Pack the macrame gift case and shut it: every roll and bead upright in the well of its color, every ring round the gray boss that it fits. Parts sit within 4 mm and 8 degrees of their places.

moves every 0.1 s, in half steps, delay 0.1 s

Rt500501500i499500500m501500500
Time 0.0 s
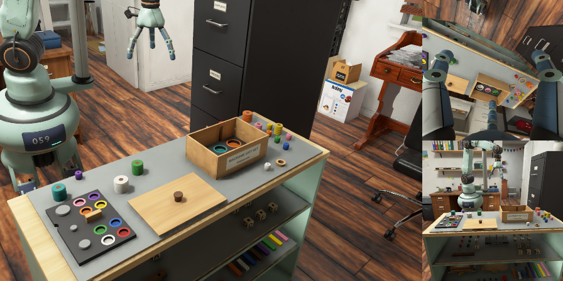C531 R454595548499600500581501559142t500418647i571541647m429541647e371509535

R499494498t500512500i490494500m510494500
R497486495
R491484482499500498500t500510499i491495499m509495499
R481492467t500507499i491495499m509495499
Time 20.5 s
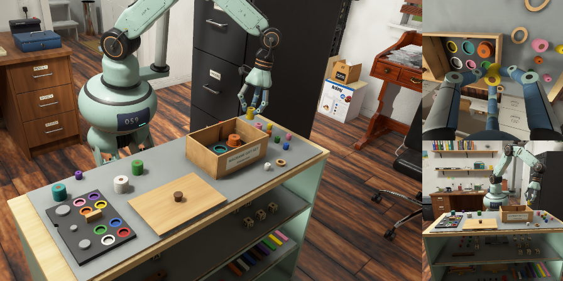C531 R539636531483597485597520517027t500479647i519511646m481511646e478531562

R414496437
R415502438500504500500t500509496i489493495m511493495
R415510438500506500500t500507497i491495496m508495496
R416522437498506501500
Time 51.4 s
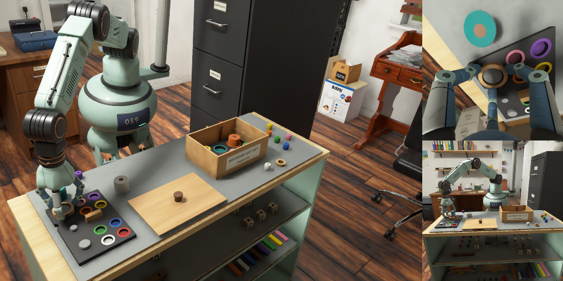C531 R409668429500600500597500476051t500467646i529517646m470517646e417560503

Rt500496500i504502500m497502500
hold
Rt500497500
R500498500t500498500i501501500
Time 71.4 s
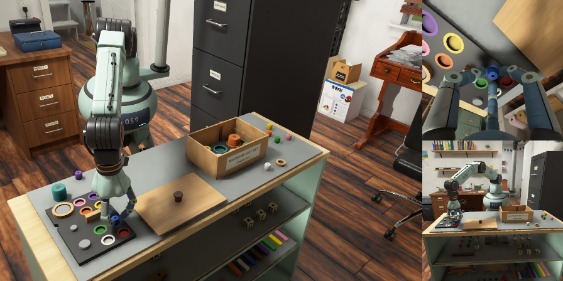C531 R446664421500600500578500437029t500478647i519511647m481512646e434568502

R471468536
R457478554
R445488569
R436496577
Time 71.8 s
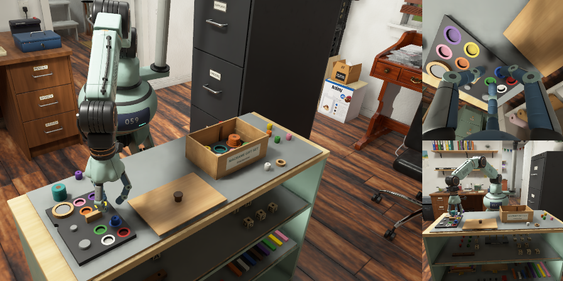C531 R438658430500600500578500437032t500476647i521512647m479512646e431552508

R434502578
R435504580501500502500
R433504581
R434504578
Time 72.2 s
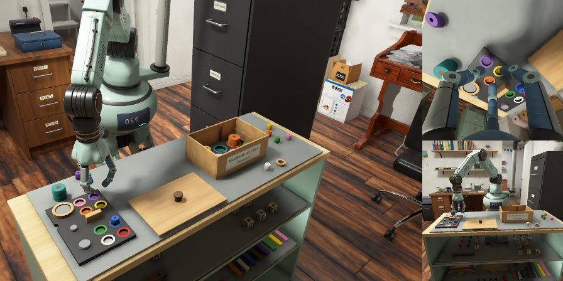C531 R424658448500600499578499437032t500476647i521512647m479512646e425539517

R434504578
R439504575
R448508563
R461514547
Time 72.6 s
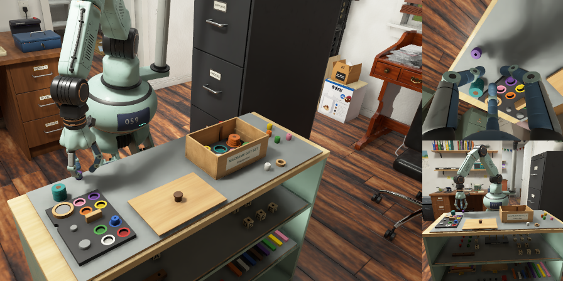C531 R411659464500600499578499437032t500476647i521512647m479512646e419532523

R477516527
R489516512
R496512505
hold
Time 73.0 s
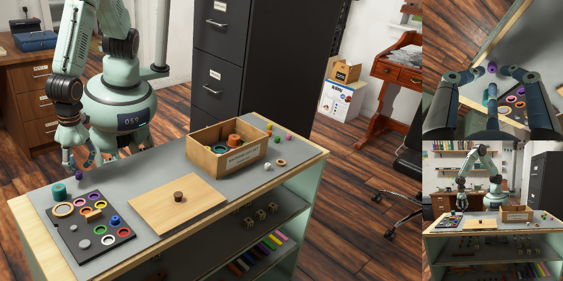C531 R406662470500600500578500437032t500476647i521512647m479512646e418531523

hold
hold
hold
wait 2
R502510499
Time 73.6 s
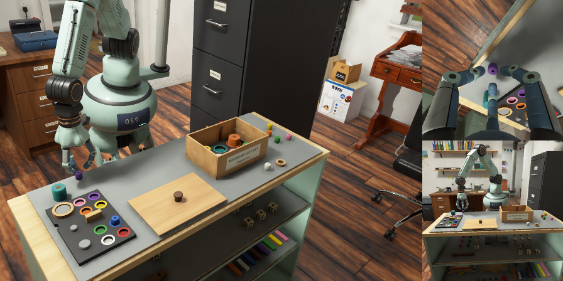C531 R406663470500600500578500437032t500476647i521512647m479512646e418532523

R502520499
R502524499
R500524500t500505500i495497500m504498500
R500516500
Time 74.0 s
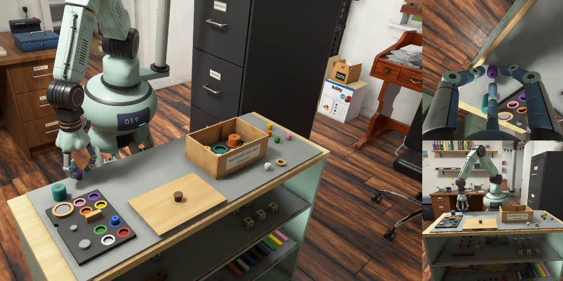C531 R406667469500600500578500437031t500477647i520512647m480512646e418534520

R500508500t500505500m504498500
Rt500505500i495497500m504497500
Rt500505500i495497500m504497500
Rt500505500i495497500m504497500
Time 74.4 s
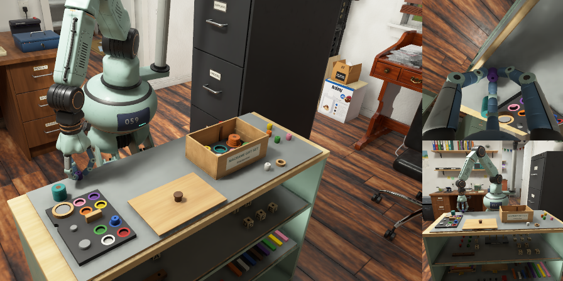C531 R406668469500600500578500437020t500483647i515509647m484509647e418535520

Rt500502499i496498498m502498499
Rt500506497i492495495m507496496
Rt500509495i488493492m512493493
Rt500510495i488493493
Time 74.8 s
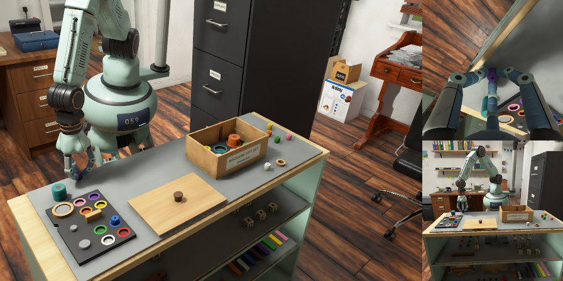C531 R406668469500600500578500437017t500484647i514508647m485508646e418535520

hold
hold
R500488500
R503478498
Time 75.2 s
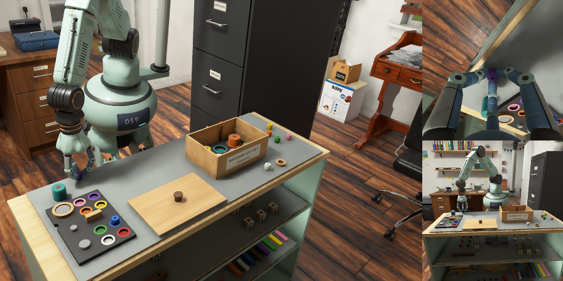C531 R406667469500600500578500437017t500484646i514508646m485508646e418534520

R513468487
R524464470
R538470452
R549476435
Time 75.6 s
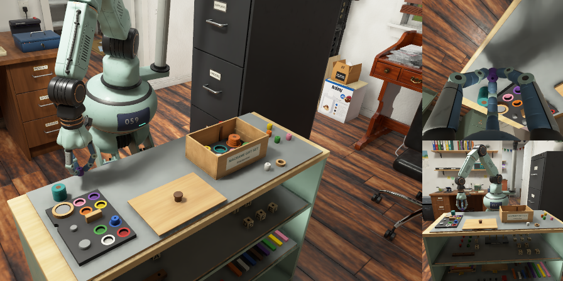C531 R411661463500600500578500437017t500484646i514508646m485508646e420533521

R552484430
R552490433
R543500446
R532508458
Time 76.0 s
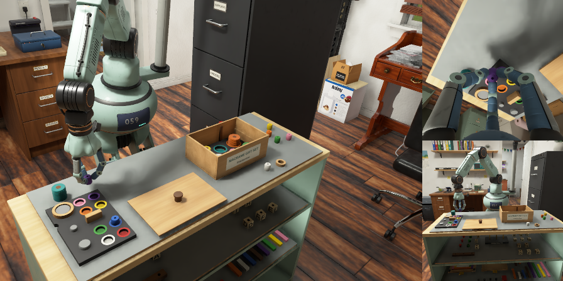C531 R422658450500600501578501437017t500484646i514508646m485508646e425540516

R519512474
R508514487
R502508496
hold
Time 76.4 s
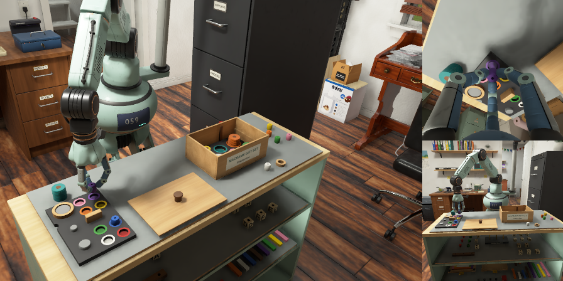C531 R425661446500600500578500437017t500484646i514508646m485508646e426543513

R500500500
hold
Ri489492494m512494494
hold
hold
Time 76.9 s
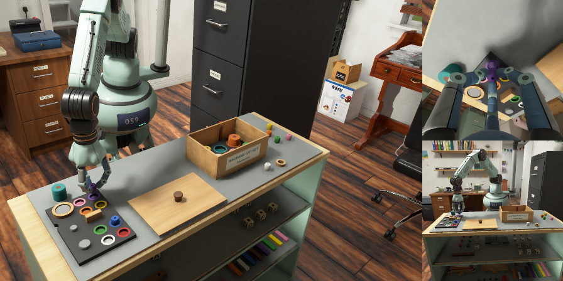C531 R425661446500600500578500437017t500484646i514508646m485509646e426543513

R501508502498500501500
R501514502498500504500
R501520502498500504500
R501524502
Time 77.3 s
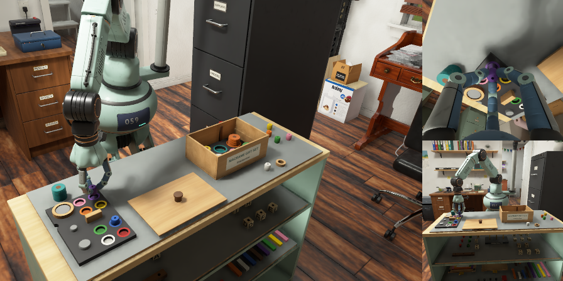C531 R425663446498600499578501437017t500484646i514508646m485509646e426544513

R499522503498500501500
R500518500t500507497i491494496m509495496
R500512500t500502499i497498499m503498499
Rt500499500i501500500m499501500
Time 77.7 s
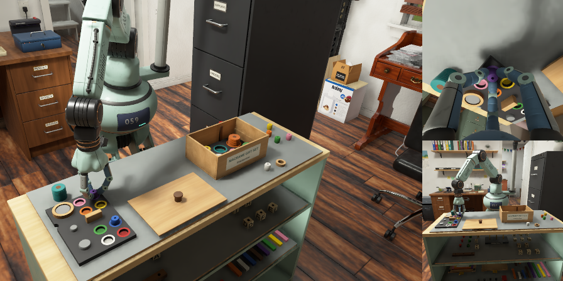C531 R425668446497600498578501437018t500484647i515508647m485509646e427546512

Rt500497500i503501500m497502500
Rt500495500i504502500m496502500
Rt500496500m497502500
Ri503502500m498501500
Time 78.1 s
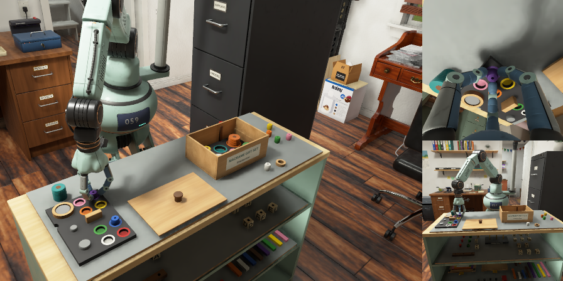C531 R425668446497600498578501437026t500479647i518510647m482511647e427546512

hold
R500490500
R500478500
R496464500500502500500
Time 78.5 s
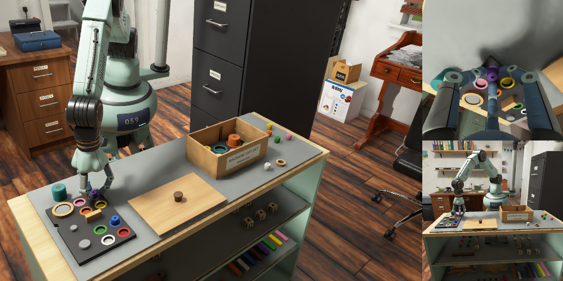C531 R425665446497600498578501437029t500478647i520511647m481511646e427544513

R486458500502504499500t500494500i504503500m495503500
R464460500502508499500t500489500i508505500m491505500
R442468499502512499500
R426480500501514497500t500495500
